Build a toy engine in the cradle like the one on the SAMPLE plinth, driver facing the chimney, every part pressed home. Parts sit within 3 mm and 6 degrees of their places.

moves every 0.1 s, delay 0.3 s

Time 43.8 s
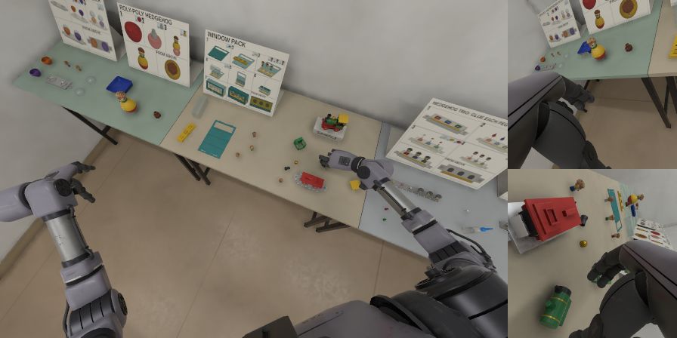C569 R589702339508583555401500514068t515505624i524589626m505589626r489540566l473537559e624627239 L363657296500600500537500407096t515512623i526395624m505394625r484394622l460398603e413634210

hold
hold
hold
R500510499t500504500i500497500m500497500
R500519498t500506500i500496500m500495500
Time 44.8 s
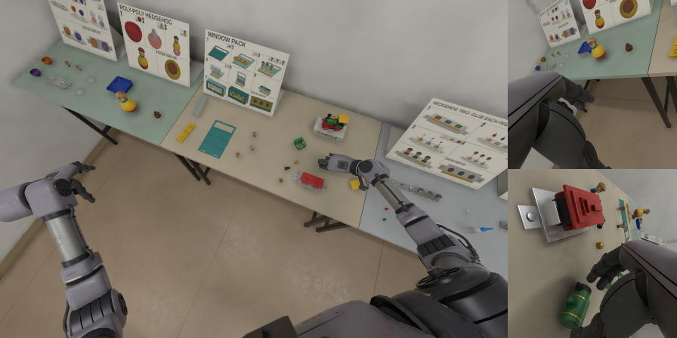C569 R590711339503582557400500506059t515511624i524585626m505584626r489540566l473537559e619630242 L362657296500600500537500407096t515512623i526395624m505394625r484394622l460398603e413634210

Rt500499500i500495500m500500499
Rt501500500i500500499m500499499
Rt502516498i500493499m500491498r500500499l500500499
Rt503533493i499486498m500484496r500500497l500500497
Rt504543487i498479497m500479494
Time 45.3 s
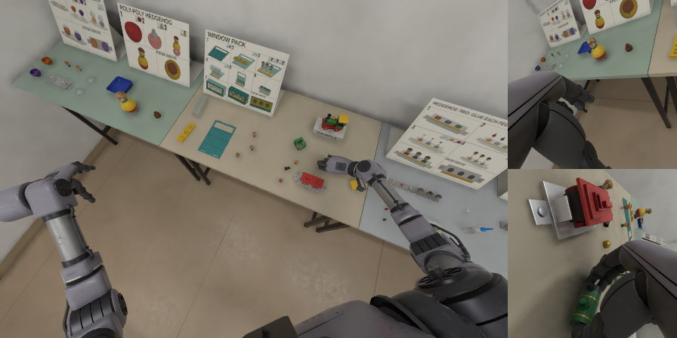C569 R589715339503582557400500506053t514512624i523579626m505580625r489540566l473537559e616632243 L362657297500600500537500407096t515512623i526395624m505394625r484394622l460398603e413634210

Ri498479496r500500497l500500497
Rt504542486i498478495m500477493r500500497l500500498
R500500500t504542486l500500498
R500495500r500500497l500500498
R500486499499500500500
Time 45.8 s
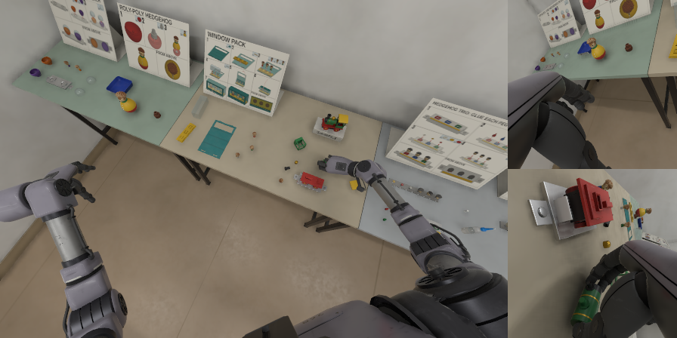C569 R590715339503582557400500506049t514515624i523579625m505579625r489540562l473537556e616632243 L362657297500600500537500407096t515512623i526395624m505394625r484394622l460398603e413634210

R495472497492502501500r500501497l500501498
R489462495484504502500
R484466493477505503500
R482477492474506503500t506542486r500501498l500501499
R481484492472507504500
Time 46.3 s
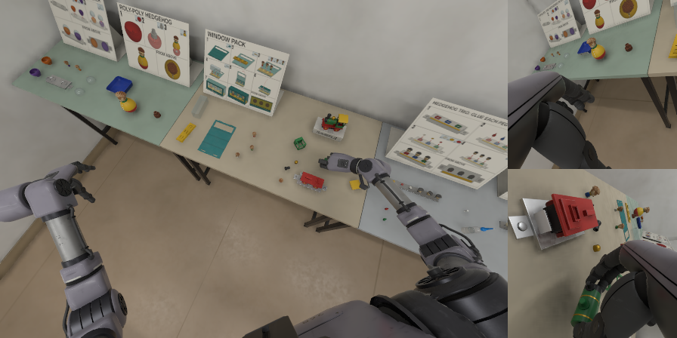C569 R588706338504587550400499508048t513515624i523578625m505579625r488541558l473538553e620629242 L363657296500600500537500407096t515512623i526395624m505394625r484394622l460398603e413634210

R481490491472507506500
R482493491473507507500r500501500l500501499
R481494491473506507500
R481497491472506507500
R482499491472507508500
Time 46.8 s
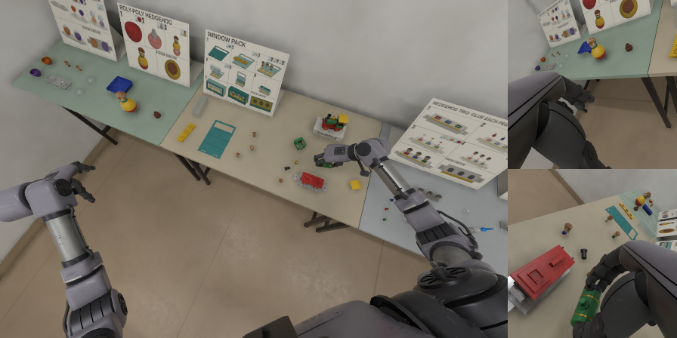C569 R579697331500600504402499521048t514515624i523578625m505579625r488542556l472539552e619628250 L363657297500600500537500407096t515512623i526395624m505394625r484394622l460398603e413634210

R483501491474507509500
R483504491475506509500
R484507492477505509500
R486508493480505508500
R493507495488503505500
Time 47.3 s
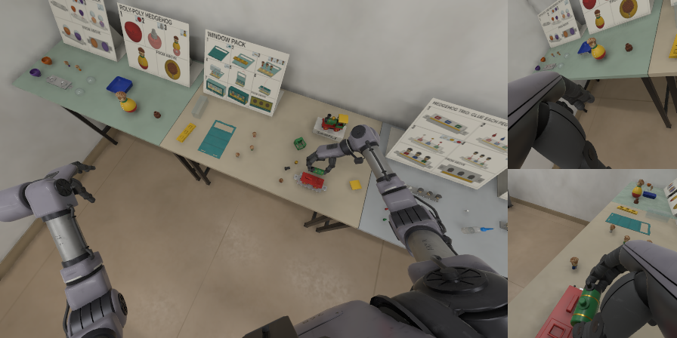C569 R568695324483588456406498533048t514515624i523578625m505579625r488543556l472540551e606633261 L363657296500600500537500407096t515512623i526395624m505394625r484394622l460398603e413634210

R497506497495501502500
hold
hold
hold
hold
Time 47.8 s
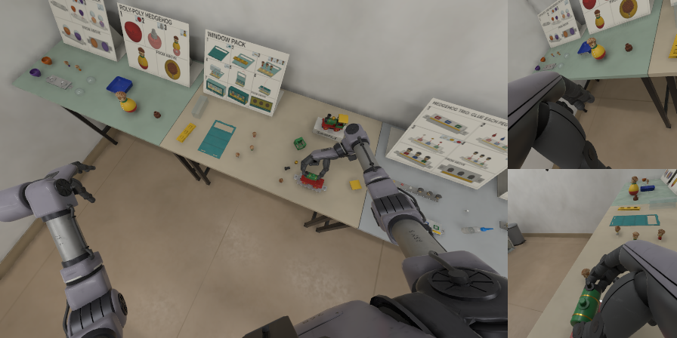C569 R563698321472573437408498539048t514515624i523578625m505579625r488543556l472540551e596633270 L363657296500600500537500407096t515512623i526395624m505394625r484394622l460398603e413634210

hold
R500503500499501500500
R500506501499501499500
R500508501499500499500
R500508500
R500506500
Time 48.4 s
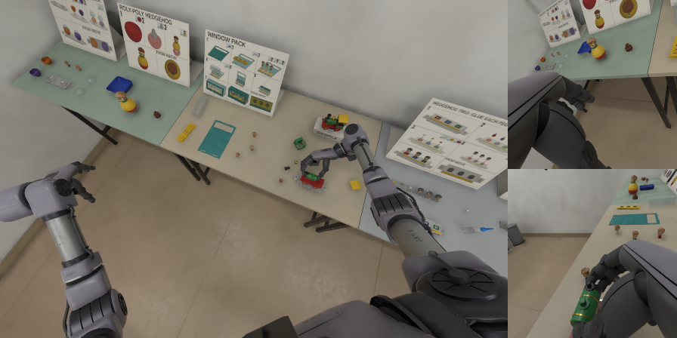C569 R563699321472572437408499540048t514515624i523578625m505579625r488543556l472540551e596634270 L363657296500600500537500407096t515512623i526395624m505394625r484394622l460398603e413634210

R500504500
R500503499
R500504498
R500505497
R500506496
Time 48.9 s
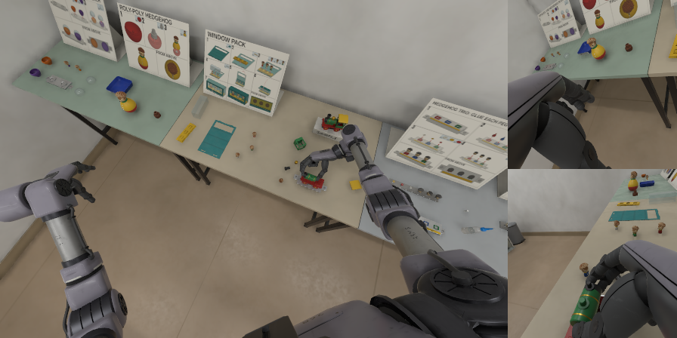C569 R563702321472572436408499540048t515515624i523578625m505578625r488543556l472540551e593633273 L363657297500600500537500407096t515512623i526395624m505394625r484394622l460398603e413634210

R500507496
R499508495
R499509494
R500510493499501499500
hold
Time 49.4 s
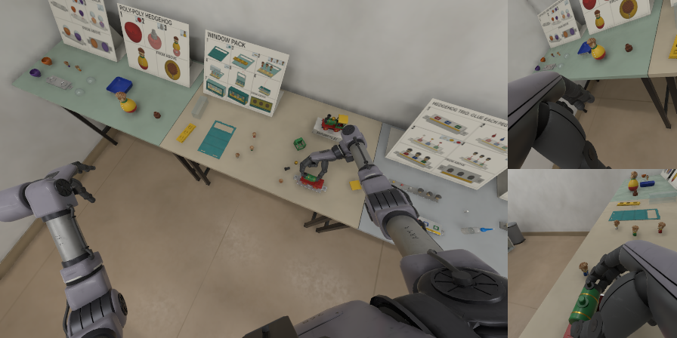C569 R563703321472572436408499539048t517515624i523579625m505578625r488543556l472540551e592633273 L363657297500600500537500407096t515512623i526395624m505394625r484394622l460398603e413634210

R499509493
R499509493500500499500
hold
R499504496
R499499498500500500500
R499499499
hold
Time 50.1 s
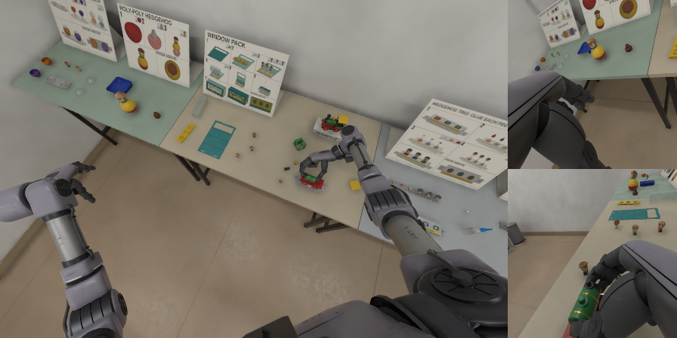C569 R563703321472572436408499539048t518515624i523579625m505578625r488543556l472540551e592633273 L363657297500600500537500407096t515512623i526395624m505394625r484394622l460398603e413634209

hold
Rt503541487i498479496m500479493
Rt501521497i499490499m500489498
Rt500499500i500500501m500499500
Ri500501500m500501500
R500501499
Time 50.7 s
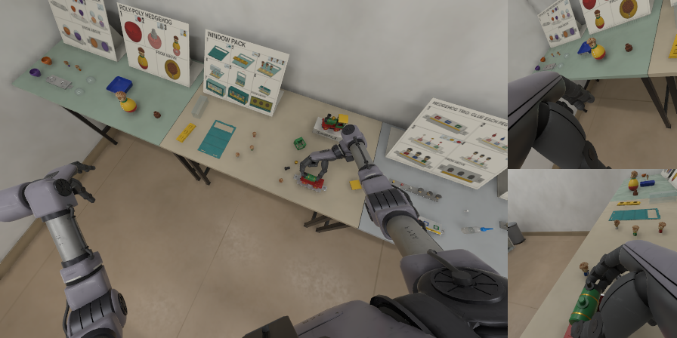C569 R563703321472572436408499539048t516515624i523579625m505578625r488543556l472540551e592633273 L363657297500600500537500407096t515512623i526395624m505394625r484394622l460398603e413634210

Rt500501500i500501500m500501500
Rt500499500i500501500m500501500
Rt500496500i500505500m500505500r500500501l500500501
Rt499492500i501508500m500509500r500498505l500499504
Ri501508500r500497506l501498505
Rt499497500i500504500m500504500r500498507l501498506
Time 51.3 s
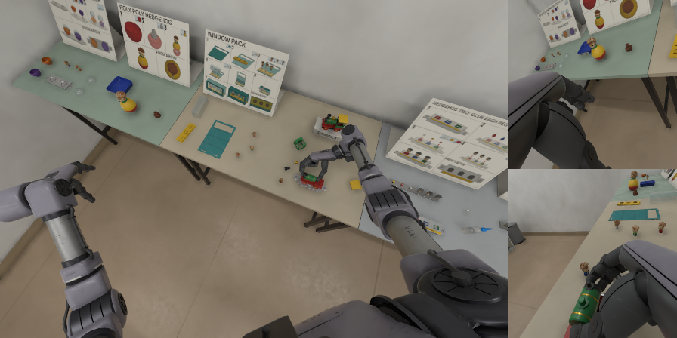C569 R563703321472572436408499540054t516512624i524581625m505581625r488543556l472540551e592633273 L362657297500600500537500407096t515512623i526395624m505394625r484394622l460398603e413634210

Ri500500499m500499500r500499505
Rt500501500i500498500l500500503
R501496502t500501500
R502490504r500500501l500500501
R502484504
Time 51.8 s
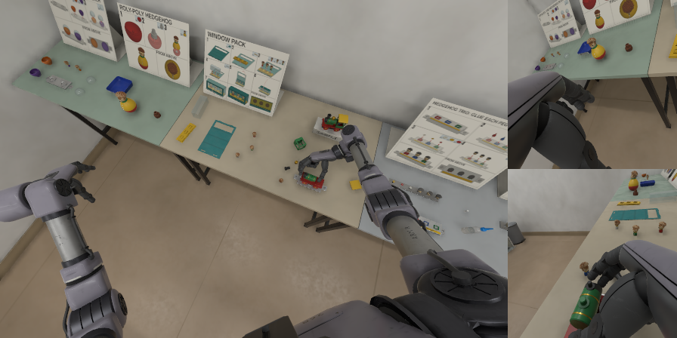C569 R563703321472572436408499539069t515505624i524589625m505589625r489540564l473538558e592633273 L362657296500600500537500407096t515512623i526395624m505394625r484394622l460398603e413634210

R501480502
R500484499
R500492499
hold
hold
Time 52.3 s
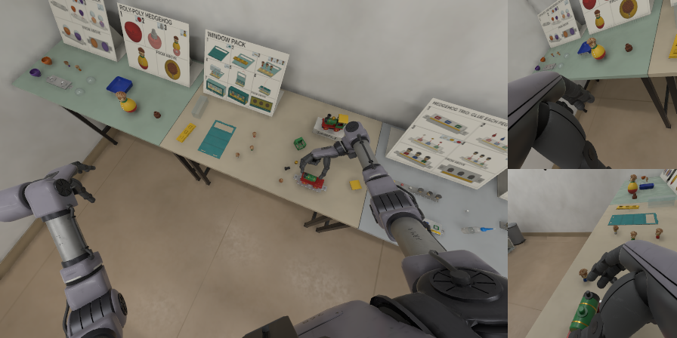C569 R564697322472572436408500539067t515506624i524588625m505587625r489540566l473538559e596633271 L362657297500600500537500407096t515512623i526395624m505394625r484394622l460398603e413634210

hold
Ri500501500m500498500
Rt500495501i501506501m500484494
Rt500489500i501512500m500469480
Rt500485499i501514500m500461459
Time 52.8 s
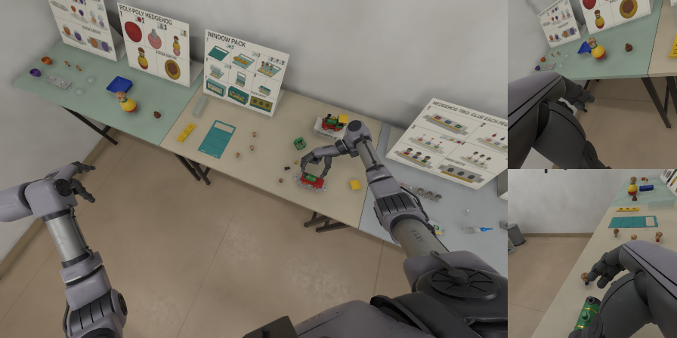C569 R564694322472572436408499539067t515506624i524588625m505587625r489540566l473538559e598633270 L362657296500600500537500407096t515512623i526395624m505394625r484394622l460398603e413634210

Rt500487498i501510499m500474458
hold
Ri500502500m500499490
Rm500500496
Ri500498501m500500498
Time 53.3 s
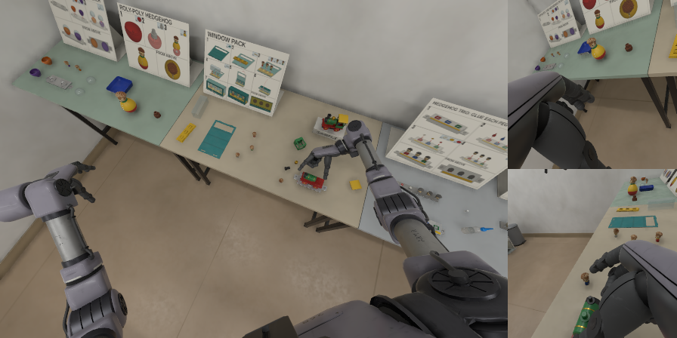C569 R564694322472572436408499540070t515489623i526604625m505544581r489540566l473538559e598633270 L362657296500600500537500407096t515512623i526395624m505394625r484394622l460398603e413634210

R499497504503504498500t500503501i499495501
R497491508508509496500t500507502i499492501
R495490511512514493500t500510501i499490500
R492493514515518491500t500511501i499490500
R490497516516519490500t500510500i499490500
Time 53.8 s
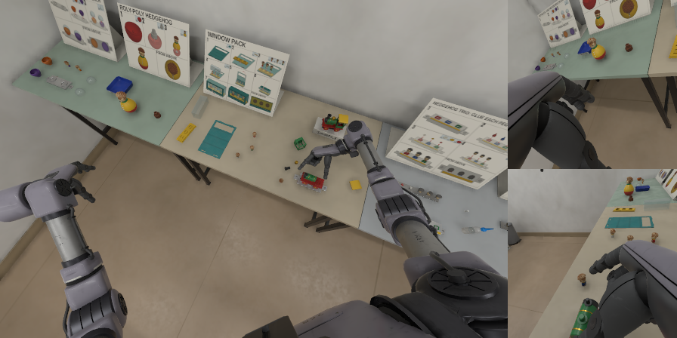C569 R563694323471575440410500543068t515489623i525600626m505544574r489540566l473538559e599633269 L362657297500600500537500407096t515512623i526395624m505394625r484394622l460398603e413634210

R489500516515519489500t500510500i499490500
R489503517515520488500t500510500i499490500
R489506517514520486500t500510500i499490500
R488511517513520485500t500509500i499490500
R488515518512520484500t500508500i500494500
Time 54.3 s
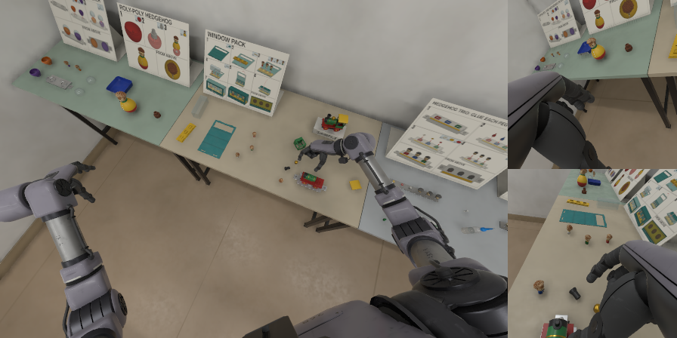C569 R559692333473592472429500570043t515506625i524583626m505544574r489540566l473538559e608635254 L363657296500600500537500407096t515512623i526395624m505394625r484394622l460398603e413634210

R489522516510518485500t500508499i500494499
R491529513507514487500t500508500i500496500
R494526508504508492500t500502499i499492498
R497516504502504496500t501515496i498480494m500500497r500501498l500500498
R500506500t500501500i500501500m500499500r500501500l500500501
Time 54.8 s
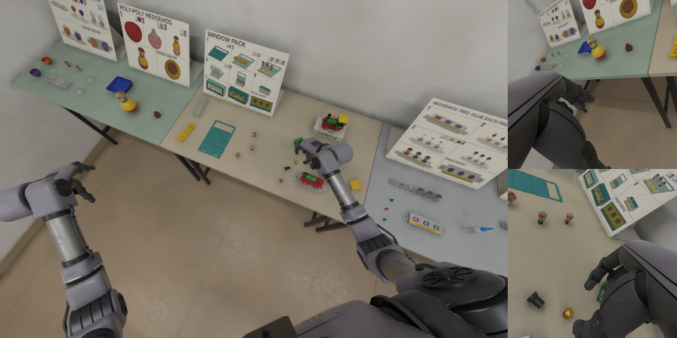C569 R554701343493600498457499590023t515519624i523571626m505544574r489540566l473538559e588647244 L362657296500600500537500407096t515512623i526395624m505394625r484394622l460398603e413634210

Rt500504500i500501501m500500501l500500501
R500501500t499495502i501511503r500499501l500500501
hold
hold
R500495500500505500500
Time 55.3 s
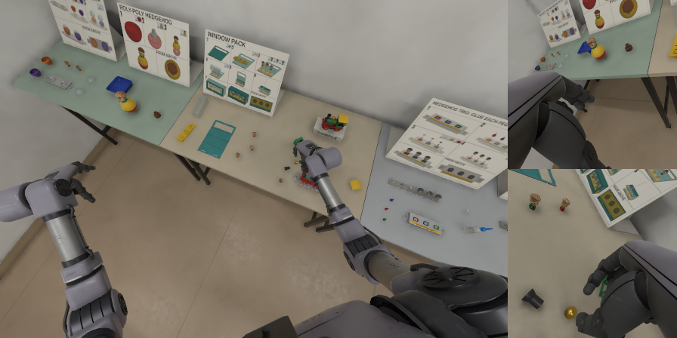C569 R553706344499600501462499592012t515527624i522564625m505543574r489541566l473538560e579649243 L363657296500600500537500407096t515512623i526395624m505394625r484394622l460398603e413634210

R500488499501512500500
R500489498501519499500
R500495498500525499500
R499502499500526500500
R499508500500523500500
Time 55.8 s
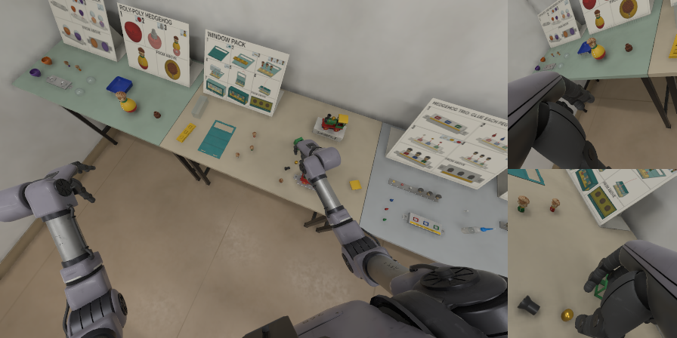C569 R553703344499600502473498596017t515524625i522569625m505544574r489540566l473538560e578649242 L363657297500600500537500407096t515512623i526395624m505394625r484394622l460398603e413634210

R500510499500516499500
R500508500500508499500
R500505500
hold
hold
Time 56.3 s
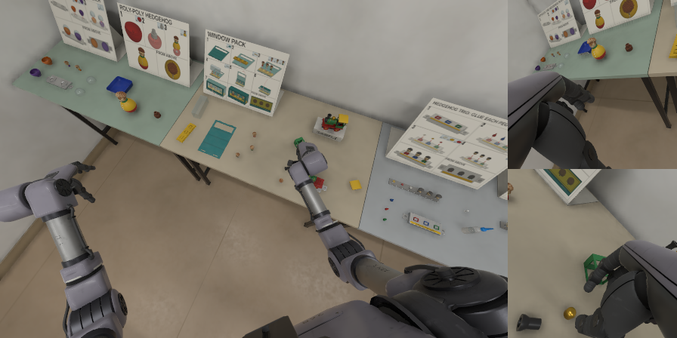C569 R553706344500600502511498599017t515524625i522569625m505544574r489540566l473538560e568651239 L362657296500600500537500407096t515512623i526395624m505394625r484394622l460398603e413634210

R500501500
R500508500
R500515500
R500517500
R501515500
R501512500
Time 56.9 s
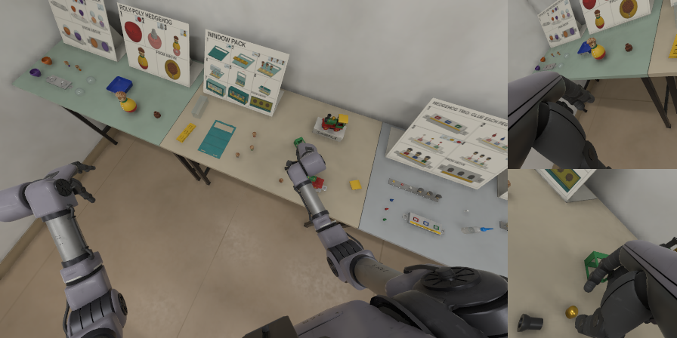C569 R553708344500600502512498599017t515524625i522569625m505544574r489540566l473538560e567651239 L363657297500600500537500407096t515512623i526395624m505394625r484394622l460398603e413634210

R500510500
hold
R500502500
hold
hold
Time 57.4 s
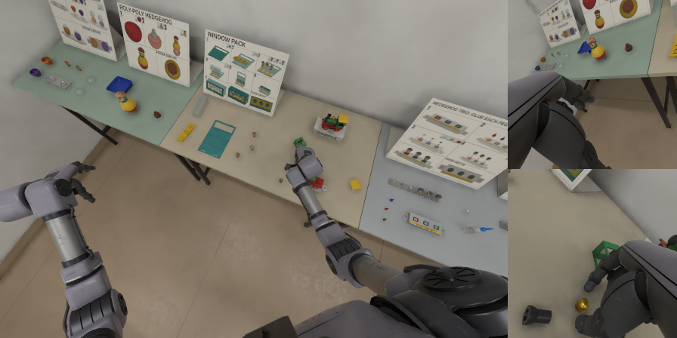C569 R553715344500600502512498599017t515524625i522569625m505544574r489540566l473538560e566651241 L363657296500600500537500407096t515512623i526395624m505394625r484394622l460398603e413634210

Rt500503500i500499500
Rt500507500i499495500
R500500500
Rt500506500i499495500
R500500500t500505500i499495500
Rt500505500i499495500
Rt500505500i499495500
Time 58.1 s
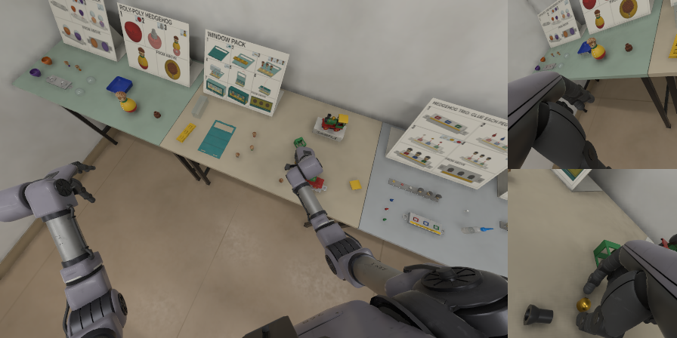C569 R553716344500600502512498599011t515528625i522565626m505544574r489540566l473538560e566651241 L363657297500600500537500407096t515512623i526395624m505394625r484394622l460398603e413634210

Rt500502500i500498500
Rt501505498i500495498m500500499
Rt501509496i499491496m500500497r500500498l500500498
Rt502512496i499489496r500500497
Rm500500497r500500497l500500497
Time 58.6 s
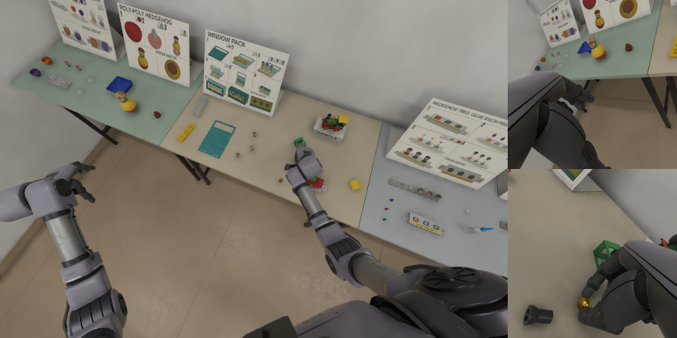C569 R553716344500600502512498599004t515533625i522560626m505544574r489540566l473538560e566651241 L362657297500600500537500407096t515512623i526395624m505394625r484394622l460398603e413634210

Rm500500497r500500497
Rm500500497r500500497l500500498
Ri499489496m500500497r500500497l500500498
R500499500
R500493500m500500497r500501497l500500498
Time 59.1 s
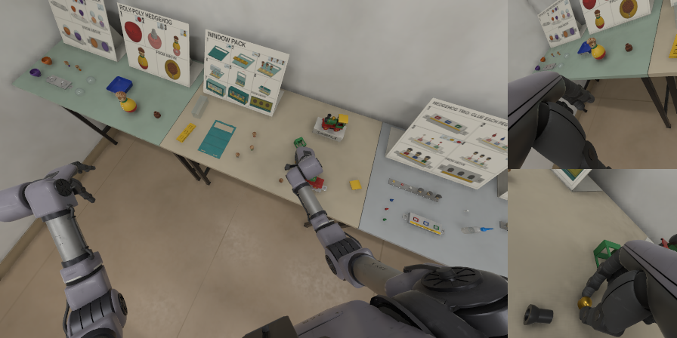C569 R553716344500600502512498599002t514535624i522559625m505544570r489540562l473538557e566651241 L362657296500600500537500407096t515512623i526395624m505394625r484394622l460398603e413634210

R500485499500501500500
R502470496500503500500m500500497r500501498l500501498
R504458491500505500500
R508455483500510500500m500501498r500501499l500501498
R512460473500516500500
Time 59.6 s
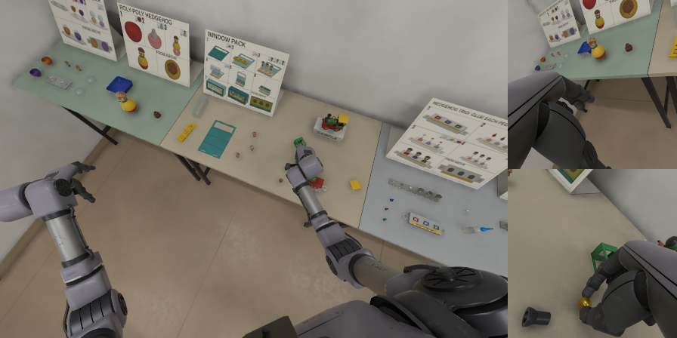C569 R553712344500600502513498599002t514535624i522559625m505544566r488541558l473538554e566651240 L363657297500600500537500407096t515512623i526395624m505394625r484394622l460398603e413634210

R515471464500521500500
R517482459499524500500r500501499l500501499
R517494460499523500500
R515504467499520500500
R509507480499512499500
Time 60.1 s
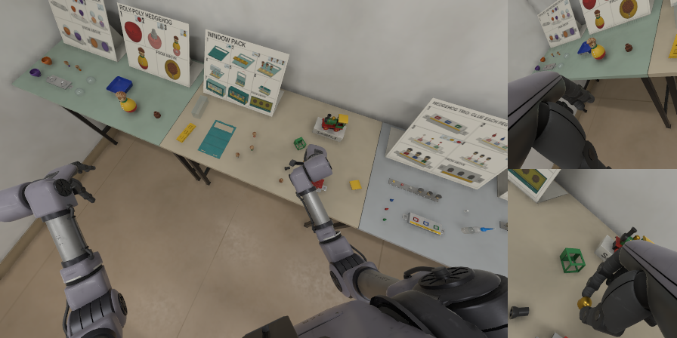C569 R558692332500600503535497593002t514535624i522559625m505545563r488542556l473539551e568652229 L363657297500600500537500407096t515512623i526395624m505394625r484394622l460398603e413634210

R503506493
R501503499500501500500
hold
hold
hold
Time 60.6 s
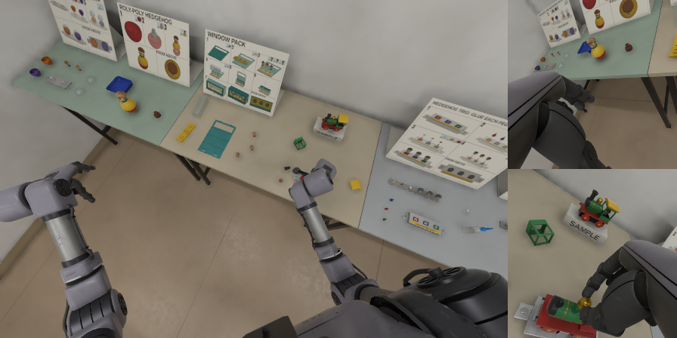C569 R565692318501600502560498580002t514535624i522559625m505545563r488543556l472540551e567651218 L362657296500600500537500407096t515512623i526395624m505394625r484394622l460398603e413634210

R499505501499500500500
R500508501
R500506501
hold
hold
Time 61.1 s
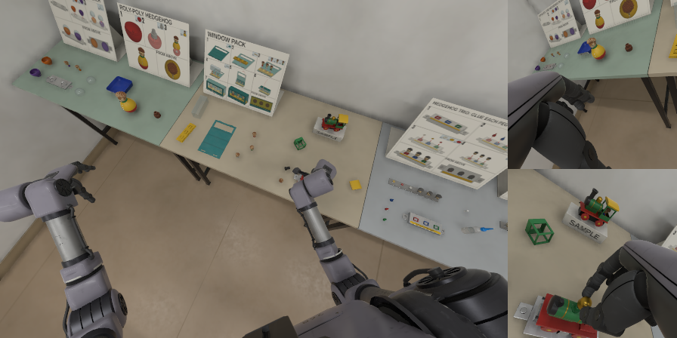C569 R565693318501600501560498580002t514535624i522559625m505545563r488543556l472540551e568651218 L363657296500600500537500407096t515512623i526395624m505394625r484394622l460398603e413634210

hold
hold
R501501500t504510497m500500499l500501500
R501502500500500499500
R500504500
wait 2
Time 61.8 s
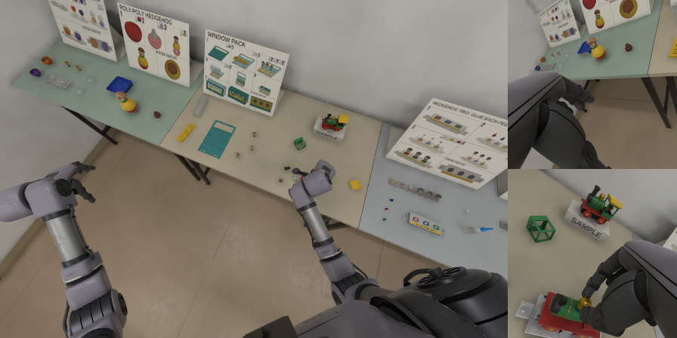C569 R565694318501600501560498580002t514534624i522559625m505545563r488543556l472540551e568651218 L362657297500600500537500407096t515512623i526395624m505394625r484394622l460398603e413634210

hold
R500502500t503518494i499482492m500500501r500500501l500499501
R500504500t504526489i498474487
Rt504527489
Ri498474487
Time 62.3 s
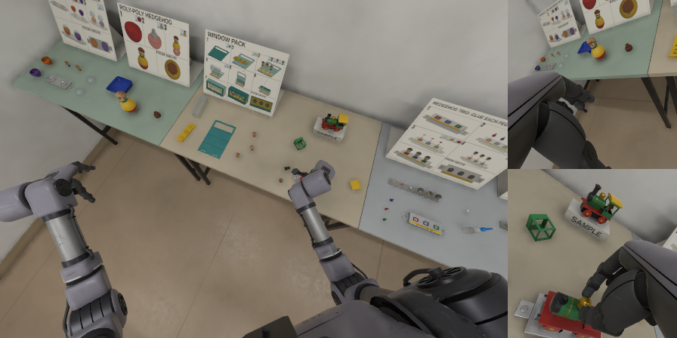C569 R565695318502600501560498580003t515534624i522559625m505545562r488543556l472541551e567651218 L363657296500600500537500407096t515512623i526395624m505394625r484394622l460398603e413634210

Rr500500499l500501499
Rt508527489m500500499
hold
hold
R500502499
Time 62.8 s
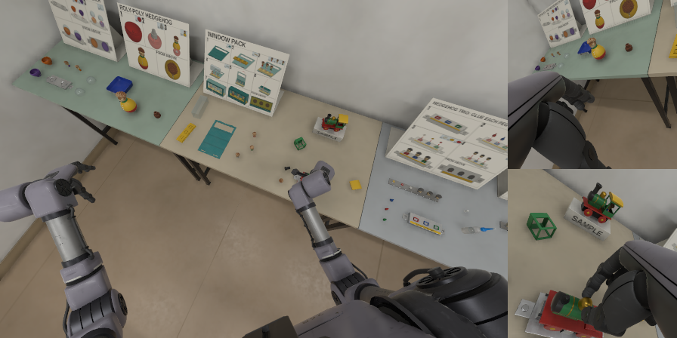C569 R565696318502600501560498580001t512535624i521557625m505545563r488543556l472540551e568651218 L362657297500600500537500407096t515512623i526395624m505394625r484394622l460398603e413634210

R500504499
R500506498
R500507497499500501500t509527488
R500508496
R500509496
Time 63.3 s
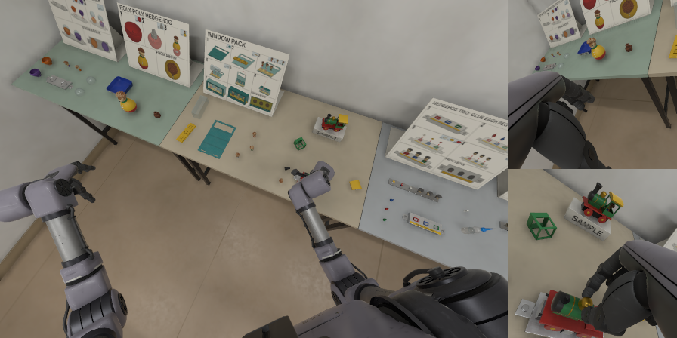C569 R565697319502600501560498580001t512535624i521557625m505545562r488543556l472541551e567651218 L362657297500600500537500407096t515512623i526395624m505394625r484394622l460398603e413634210

R500510495
R500511495498500500500
Rt510526489
Rt506526489
hold
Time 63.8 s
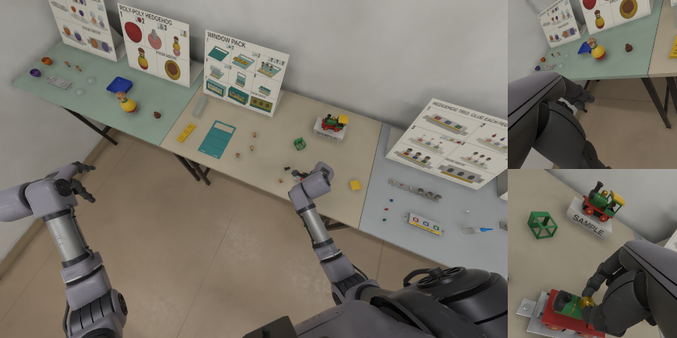C569 R565698318501600502560498580000t512536623i521558625m505545562r488543556l472541551e568651218 L363657297500600500537500407096t515512623i526395624m505394625r484394622l460398603e413634210

R500509495
R501503497499500500500
R501498499500500499500
R501498500
R500499500
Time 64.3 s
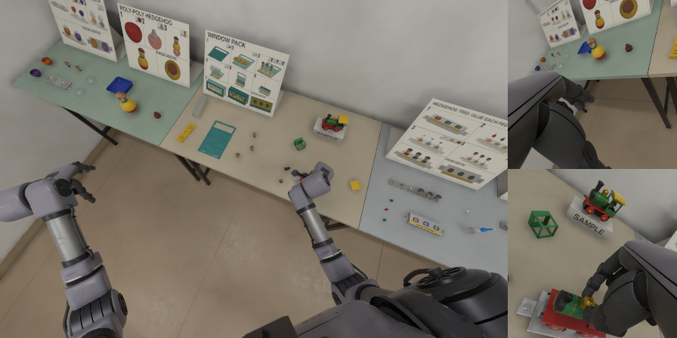C569 R565698318501600501560499580000t511536623i521557625m505545562r488543556l472541551e568651218 L363657297500600500537500407096t515512623i526395624m505394625r484394622l460398603e413634209

hold
hold
Rt506520493i498481492
Rt502507498i499493498
Rt500499500i500501500
hold
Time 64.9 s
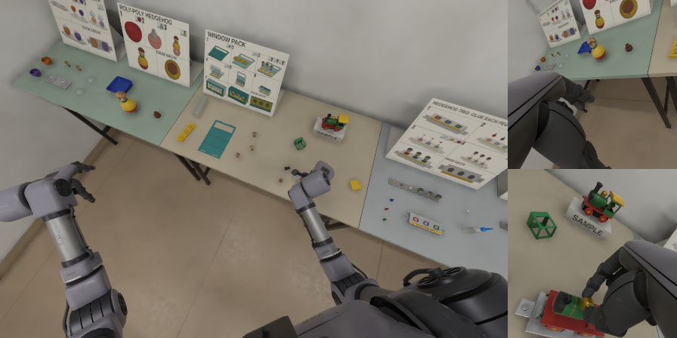C569 R565697318502600501560498580000t510536623i521557625m505545562r488543556l472541551e568651218 L362657297500600500537500407096t515512623i526395624m505394625r484394622l460398603e413634210

hold
Rt501500500i500500499
Rt500498500i500502500
Rt502492500i501507500m500499503r500499503l500499502
Rt504491500i501509500m500499506r500498506l501498505
Rt504494501i501505501m500500507r500498508l501497505
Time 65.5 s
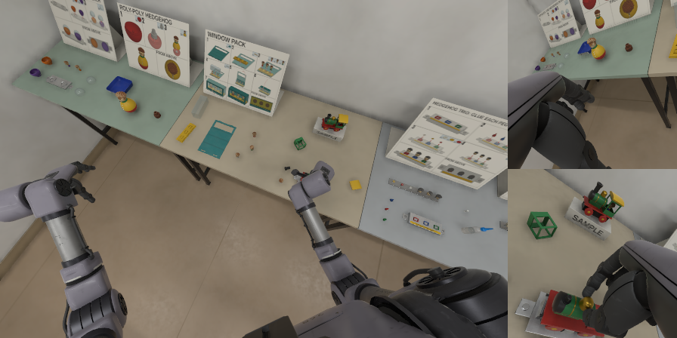C569 R565697318502600501560498580003t510534624i522560625m505545562r488543556l472541551e568651218 L362657297500600500537500407096t515512623i526395624m505394625r484394622l460398603e413634210

R500499500t503498501i500501501m500500506l500498506
R500493500m500500506r500500504
R500488500t501501500l500500503
R500487500r500500502
R500488500m500500501
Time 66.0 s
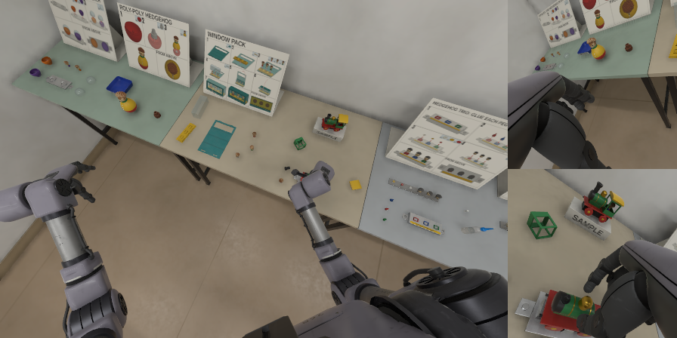C569 R565697318502600501560498580016t514525624i522568626m505544570r489540563l473537556e568651218 L362657296500600500537500407096t515512623i526395624m505394625r484394622l460398603e413634210

R500487500
R500486500
R500490501
hold
R500500500
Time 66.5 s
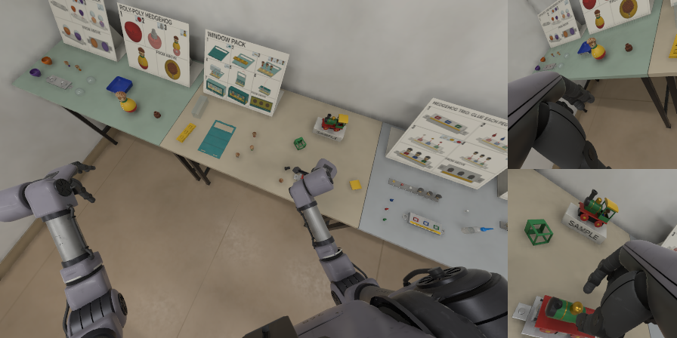C569 R565690318502600501560498580014t515526624i522567626m505544574r489540566l473537559e567651219 L363657296500600500537500407096t515512623i526395624m505394625r484394622l460398603e413634210

hold
B499500501
B493499510
B481496527
B469492544
B461490555
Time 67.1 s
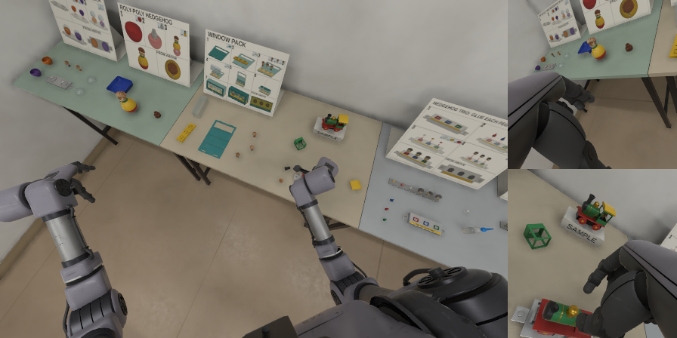C569 R565688319502600501560498580014t515526624i522567626m505544574r489540566l473537559e567651219 L362657296500600500537500407096t515512623i526395624m505394625r484394622l460398603e413634210

B457489560
B459489557
B467491547
B479495531
hold
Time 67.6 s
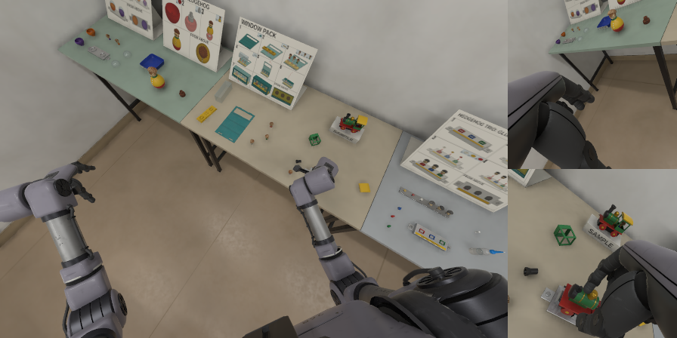C569 R560687316502600501558498581014t515526624i522567626m505544574r489540566l473537559e564651218 L358656290500600500539500408096t515512623i526395624m505394625r484394622l460398603e410633208

hold
hold
hold
hold
hold
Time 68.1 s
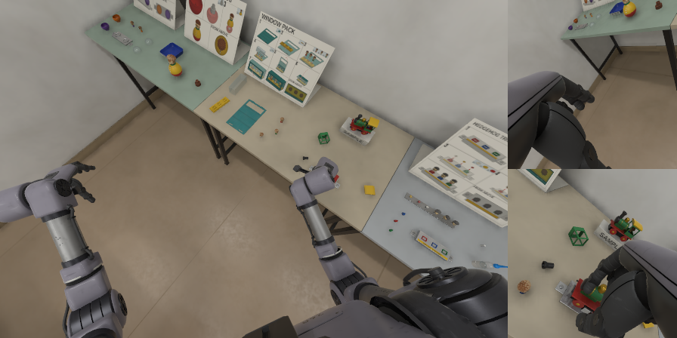C568 R563690323502600501561498579014t515526624i522567626m505544574r489540566l473537559e564653223 L360659303500600500536500407096t515512623i526395624m505394625r484394622l460398603e409636215

hold
hold
R499507509498496494500
R498514519496492488500
R496514527496489483500
R496512530496487480500
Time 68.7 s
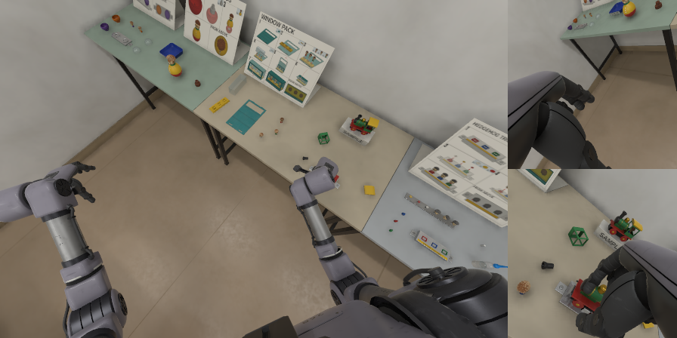C568 R563690322502600501561498579014t515526624i522567626m505544574r489540566l473537559e564653223 L360659303500600500536500407096t515512623i526395624m505394625r484394622l460398603e409636215

R496511532497486478500
R496511532498486478500
R497514532499486478500
R497517530500487479500
R497521526501488482500
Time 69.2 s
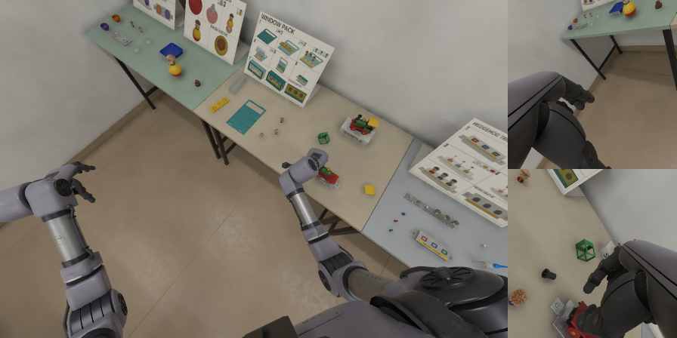C568 R562696336534594497542488590014t515526624i522567626m505544574r489540566l473537559e556653236 L360659303500600500536500407096t515512623i526395624m505394625r484394622l460398603e409636215

R498524520502490486500
R500519511502494492500
R501510504501498497500
hold
hold
